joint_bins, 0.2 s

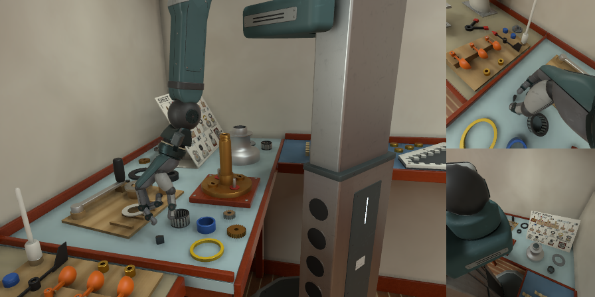R joints -90 85 87 -19 47, 24 525 66, -44 0 -90, 59 76 -29, 15, tips 15 26 124, 15 67 125, 7 43 74. Torso joints 948. Base. Camera -552 747 408, 79 -54 -30, -58 -82 -4

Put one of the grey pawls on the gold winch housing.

129 132 132 107 97 40 128 128 128 128 128 128 128 128 128 128 128 128 128
